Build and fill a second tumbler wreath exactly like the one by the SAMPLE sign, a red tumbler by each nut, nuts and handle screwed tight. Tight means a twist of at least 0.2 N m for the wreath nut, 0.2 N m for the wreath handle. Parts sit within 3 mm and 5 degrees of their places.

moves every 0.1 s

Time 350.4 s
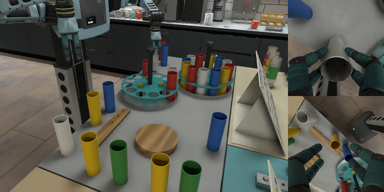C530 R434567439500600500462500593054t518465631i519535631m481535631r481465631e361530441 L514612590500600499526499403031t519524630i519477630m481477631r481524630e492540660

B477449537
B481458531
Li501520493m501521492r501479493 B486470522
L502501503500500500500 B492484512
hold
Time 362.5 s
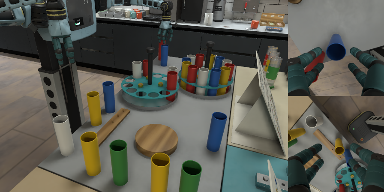C530 R430567431500600500455500589054t518465631i519535631m481535631r481465631e357530424 L536602623500600500434500425054t519535631i519465631m481465631r481535631e466538654

hold
L498510500
L498520500
L498524500
L499521500
L499522501
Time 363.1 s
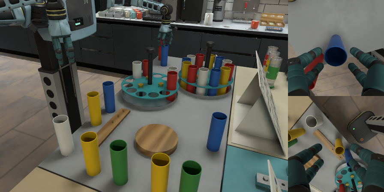C530 R430567431500600500455500589054t518465631i519535631m481535631r481465631e357530424 L536609623500600500434500425054t519535631i519465631m481465631r481535631e467539653

L499524501
L499524500
L499519500
hold
L499504500
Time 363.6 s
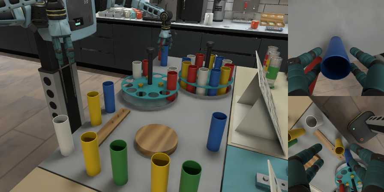C530 R430567431500600500455500589054t518465631i519535631m481535631r481465631e357530424 L536617623500600500434500425054t519535631i519465631m481465631r481535631e469541652

hold
hold
hold
Lt500488500i500512501m500512501r500488501
hold
Lt500497500i500504500m500504500r500496500
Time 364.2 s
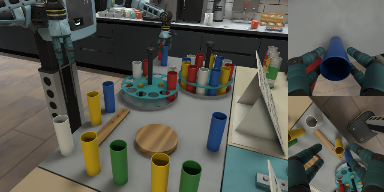C530 R430567431500600500455500589054t518465631i519535631m481535631r481465631e357530424 L536618623500600500434500425043t519529631i519470631m481470631r481530631e469541652

Lt500488496i500519494m500519494r500481494
Lt500484495i500524492m500524491r500476491
Lt500483494i500525491m500526490r500474490
L499492499t499485495m500524491r500476491
L499478496500501500500t499486496i500522492m500523492r500478492
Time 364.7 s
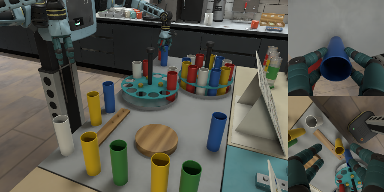C530 R430567431500600500455500589054t518465631i519535631m481535631r481465631e357530424 L536618623500600500434500425031t519523630i519476630m481477630r481523630e469541652

L498460489500502500500t499487496m500522492
L498442481500504500500i500521493m500521493r500479493
L497430474500505500500r500480493
L497424470500505500500t499488496i500520493
L497426466500506501500
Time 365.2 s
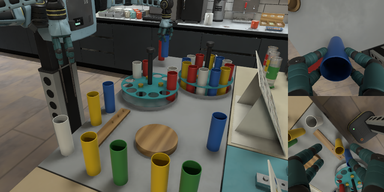C530 R430567431500600500455500589054t518465631i519535631m481535631r481465631e357530424 L536595615501600500430501428031t519524630i519476630m481476630r481523630e468538653

L497431462500507501500
L496444452500508501500
L495462438500510501500
L494478426500512500500t500487496i500521492m500522492r500479492e536494465
L493488419500512500500e538493459
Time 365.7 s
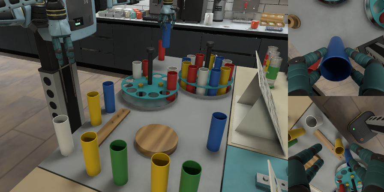C530 R430567431500600500455500589054t518465631i519535631m481535631r481465631e357530424 L535574594500600500422500437031t519524630i519476630m481476630r481523630e479536644

L493491418500512500500
L493492418499511500500
L493493419499510500500
L493493419499509500500
L493496418499508500500
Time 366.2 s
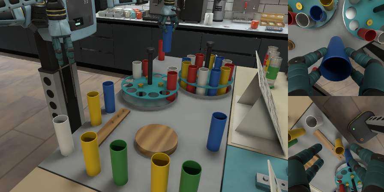C530 R430567431500600500455500589054t518465631i519535631m481535631r481465631e357530424 L534572564500600500414500449031t519524630i519476630m481476630r481523630e494533623

L494499418499507499500
L494506425499505499500
L495513438499504499500
L496520458
L498525478
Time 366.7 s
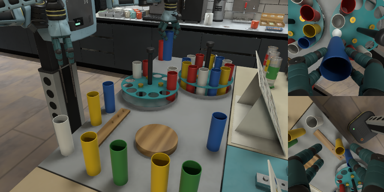C530 R430567431500600500455500589054t518465631i519535631m481535631r481465631e356530424 L532574531500600501410500457031t519524630i519476630m481476630r481523630e501533599

L499534493
L500546501e500516504
L500550502
L499546502
L499536501
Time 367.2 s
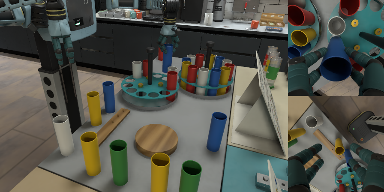C530 R430567431500600500455500589054t518465631i519535631m481535631r481465631e356530424 L532592529500600500410500457031t519524630i519476630m481476630r481523630e501540598

L499525502
L499515502
hold
hold
L499500501
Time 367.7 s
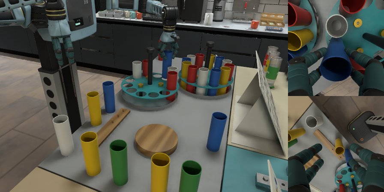C530 R430567431500600500455500589054t518465631i519535631m481535631r481465631e356530424 L532599529500600500410500457031t519524630i519476630m481476630r481523630e501543599

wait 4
L500499502
hold
hold
L499499502
hold
hold
hold
L500501502
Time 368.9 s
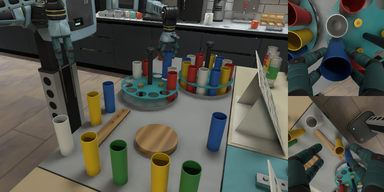C530 R430567431500600500455500589054t518465631i519535631m481535631r481465631e356530424 L532599529500600500410500457031t519524630i519476630m481476630r481523630e501543599

L500503502
L500507502
L499511502
L499520502
L499528501
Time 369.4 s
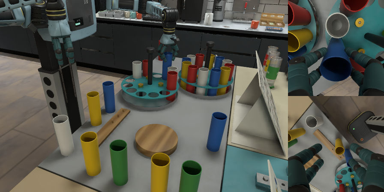C530 R430567431500600500455500589054t518465631i519535631m481535631r481465631e356530424 L532602529500600500410500457031t519524630i519476630m481476630r481523630e500544599

L499534501
L500535501
L499529501
L499521501
L499512501
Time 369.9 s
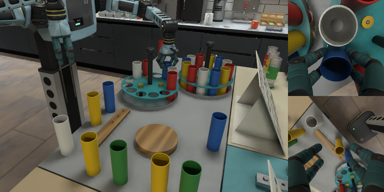C530 R430567431500600500455500589054t518465631i519535631m481535631r481465631e356530424 L532615529500600500410500457031t519524630i519476630m481476630r481523630e500549598

hold
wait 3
Lt499494499i500511497m500511497r500489497
Lt500499500i500501500m500500501r500501500
Lt500502500i500498500m500498500r500502500
Lt500504500i500496500m500496500r500504500
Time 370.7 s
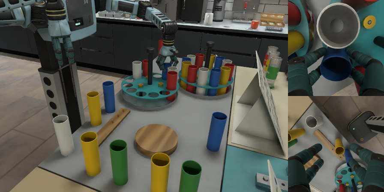C530 R430567431500600500455500589054t518465631i519535631m481535631r481465631e356530424 L532617529500600500410500457035t519526630i519474631m481474631r481526631e500550598

Lt500509500i500491500m500491500r500509500
Lt500510500i500490500m500490500r500511500
Lt499506500i500493500m500493500r500507500
hold
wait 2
L499493501
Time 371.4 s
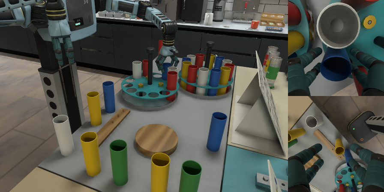C530 R430567431500600500455500589054t518465631i519535631m481535631r481465631e356530424 L532617529500600500410500457054t518535630i519465631m481465631r481535631e500550598

L499481501
L500467501
L500456502
L500454515
L500458537
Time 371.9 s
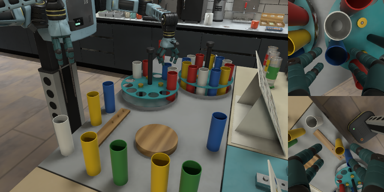C530 R430567431500600500455500589054t518465631i519535631m481535631r481465631e356530424 L532604530500600500410500457054t518535630i519465631m481465631r481535631e500545600

L501469560
L502483577
L502493584500499501500
L502499586501497501500
L502502585501496501500
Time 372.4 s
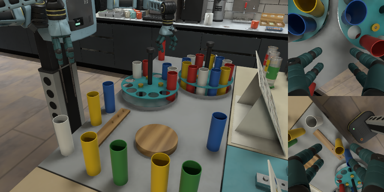C530 R430567431500600500455500589054t518465631i519535631m481535631r481465631e356530424 L533596555501600499410500457054t518535630i519465631m481465631r481535631e493542625

L502503585501495501500
L501504585501494501500
L501504586501493501500
L501504586501492501500
L502505586501491500500
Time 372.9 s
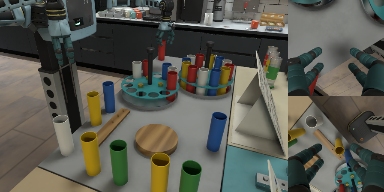C530 R430567431500600500455500589054t518465631i519535631m481535631r481465631e356530424 L533598593500600499414500449054t518535630i519465631m481465631r481535631e477540646

L502505585501490500500
L502506585501490500500
L501506584501489500500
L501506584501489500500
L501506580501490500500
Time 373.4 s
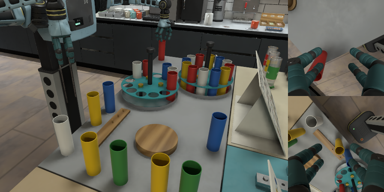C530 R430567431500600500455500589054t518465631i519535631m481535631r481465631e357530424 L533600624500600499421500438054t518535630i519465631m481465631r481535631e462537656

L501505572501491500500
L501504559501492500500
L500503546501493500500
L500502530
L499501517
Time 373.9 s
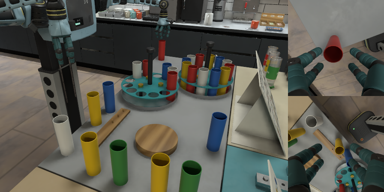C530 R431567431500600500455500589054t518465631i519535631m481535631r481465631e357530424 L533602652499600499430499429054t518535630i519465631m481465631r481535631e458536658

hold
hold
hold
hold
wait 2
L499499498
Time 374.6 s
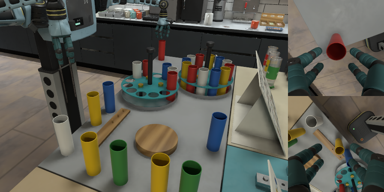C530 R430567431500600500455500589054t518465631i519535631m481535631r481465631e357530424 L533603654500600500430500428054t518535630i519465631m481465631r481535631e458536658

hold
hold
hold
hold
L499510500
L499519500
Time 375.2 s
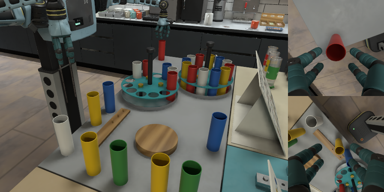C530 R430567431500600500455500589054t518465631i519535631m481535631r481465631e357530424 L533604653500600500430500428054t518535630i519465631m481465631r481535631e458536658

L499523500
L499521500
L499521500
L498525500
L498524500
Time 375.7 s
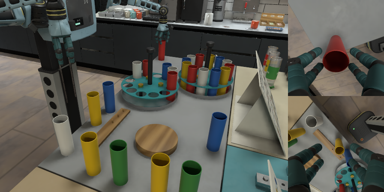C530 R430567431500600500455500589054t518465631i519535631m481535631r481465631e357530424 L533614653499600500430500428054t518535630i519465631m481465631r481535631e460537657

L499518499
L499510500
L499504500
hold
hold
hold
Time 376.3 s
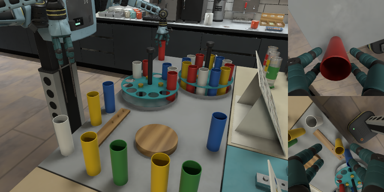C530 R430567431500600500455500589054t518465631i519535631m481535631r481465631e357530424 L533618653500600500430500428054t518535630i519465631m481465631r481535631e461538657

Lt500488500i500512500m500512500r500488500
hold
Lt500498500i500505500m500505500r500495500
Lt500489497i500519495m500519495r500481495
Lt500480493i500530488m500531487r500470488
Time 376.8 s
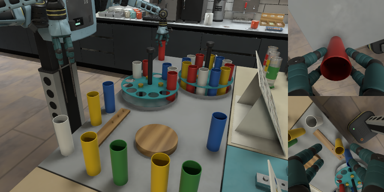C530 R430567431500600500455500589054t518465631i519535631m481535631r481465631e357530424 L533618653500600500430500428034t518526630i519475630m481475631r481525631e461538657

Lt500479493i500531487m500531487r500469487
L499492498t500483494i500527489m500527489r500472488
L498478495t500485495i500525490m500525490r500475490
L496459490t500486496i500523491m500523491r500477491
L493441482500501499500t500487496i500522492m500522492
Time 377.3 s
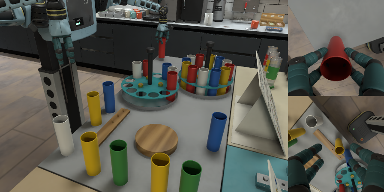C530 R431567431500600500455500589054t518465631i519535631m481535631r481465631e357530424 L533610651500600500430500428030t519523630i519477630m481477630r481523630e459537657

L490429477t500486496i500523491m500523491
L489423473500502500500t499487496i500522492m500522492
L488428468r500478492
L486438461499502501500
L483455449499503501500
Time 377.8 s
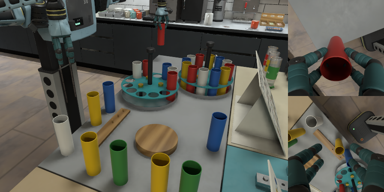C530 R430567431500600500455500589054t518465631i519535631m481535631r481465631e357530424 L529582638501600500428501430030t519523630i519477630m481477630r481523630e455534659

L478473437499504501500t500488497i500521493m500521493r500479493
L475487427500504501500
L473494422500504501500
L472497420500504501500i500520493m500520493r500479492
L472497420499504501500t499489497i500519493m500519493r500480493
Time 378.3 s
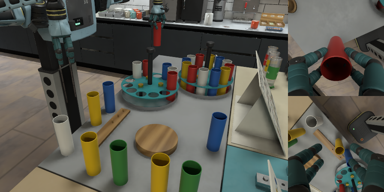C530 R430567431500600500455500589054t518465631i519535631m481535631r481465631e357530424 L520577608501600501425501434030t519523630i519477630m481477631r481524630e461535657

L472498421499504501500i500519494
Re500500501 L472498421499504501500m500518494e542507472
L472498421499504501500e545506465
L472497420499504500500
L472497420
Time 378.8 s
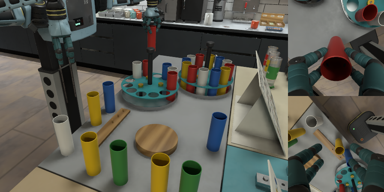C530 R430567431500600500455500589054t518465631i519535631m481535631r481465631e357530424 L510576575501600501421501438030t519523630i519477630m481477631r481524630e478538645

L472497420499502500500
L472498420t500490497i501518494r501481493
L472498421i501518494m501518494
L472497421499500501500i501518494m501518494e531492428
Re500498500 L472497421499498501500i501518494m501518494r501481493e523487425
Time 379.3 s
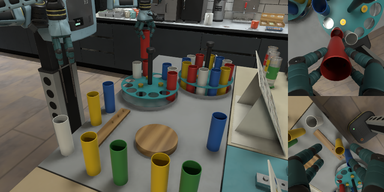C530 R430567431500600500455500589054t518465631i519535631m481535631r481465631e357530424 L500575542500600501421501439031t519523630i519476630m481477631r481524630e496539619

L472497421499497500500e516487424
L472499421499495500500e508490420
L472499421498494499500
L472499421498492500500
L474510428498492499500
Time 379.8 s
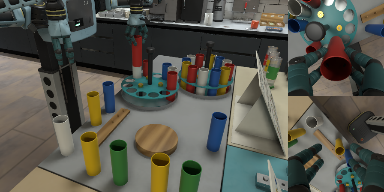C530 R430567431500600500455500589054t518465631i519535631m481535631r481465631e357531424 L491574509500600501426501433031t519523630i519476630m481477631r481524630e500534586

L478529439498492500500
L483547455499493499500
L488555469498495500500
L493551481498496499500
L496543491
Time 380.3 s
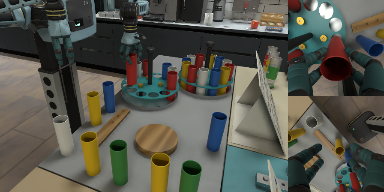C530 R430567431500600500455500589054t518465631i519535631m481535631r481465631e357531424 L485593492500600501432501427031t519523630i519476630m481477631r481524630e496541569

L498530497
L498517500499500500500
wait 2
Lt499490497i501518494m501518494r501481493
Li501518494m501518494r501481493
Li501518494m501518494r501481493
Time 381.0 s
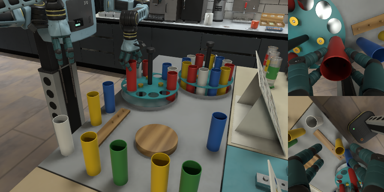C530 R430567431500600500455500589054t518465631i519535631m481535631r481465631e357531424 L485599492500600500432500427031t519523630i519476630m481477631r481524630e495544568

Li501518494m501518494r501481493
L499499503i501519494m501518494r501481493
Li501519493m501518493r501481493
Li501519493m501518493r501481493
L500500502i501519494m501518494r501481493
L500500502i501519494m501518494r501480493
Lt499489497i501519494m501519494r501480493
Li501519493m501519493r501480493
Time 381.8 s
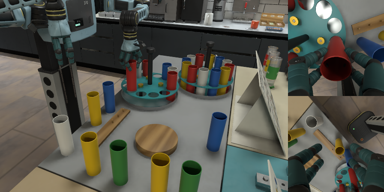C530 R430567431500600500455500589054t518465631i519535631m481535631r481465631e357531424 L485599492500600500432500427031t518523630i519477630m481477630r481524630e496544568

Li501519493m501519493r501480493
L499500502i501519493m501519493r501480493
L499502502i501519494m501519494r501480493
L499506502i501519494m502519494r501480493
L500511502i501519494m502519494r501480493
L500520501i502519493m502519493r501480493
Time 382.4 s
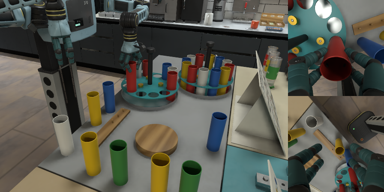C530 R430567431500600500455500589054t518465631i519535631m481535631r481465631e357531424 L485601492500600500432500427031t518523630i519476630m481477631r481523630e496545568

L500528501i502519493m502519493r502481493
L500534501i502519493m502519493r502481493
L499535502i502519494m502518494r502481493
L499529501i502519494m502519494r502480493
L499521502i502519493m502519493r502480493
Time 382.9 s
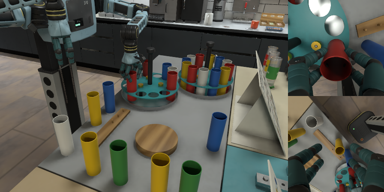C530 R430567431500600500455500589054t518465631i519535631m481535631r481465631e357531424 L485615492500600500432500427031t518523630i519477630m481477631r481523630e495551568

L499511501i502519493m502519493r502480493
Li502519493m502519493r502481493
Li502519493m502519493r502481493
Li502519494m502519494r502480493
Lt500489497i502519494m502519494r502480493
Li502519493m502519493r502480493
R503504506500499500500 Lt500495499i501510497m501510497r501490497
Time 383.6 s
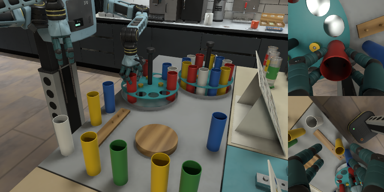C530 R430567431500600500455500589054t518465631i519535631m481535631r481465631e357531424 L485617492500600500432500427030t519523630i519477630m481477630r481523630e494552568

R510512515500497500500 Lt499500500i500501500m500500499r500501500
R519523527500494500500 Lt500502500i500498500m500498500r500502500
R528533539500490500500 Lt500504500i500496500m500496500r500504500
R535540547500489500500e547522482 Lt500509500i500491500m500490500r500509500
R538544551500488499500e556528483 Lt500511500i500489500m500489500r500510500
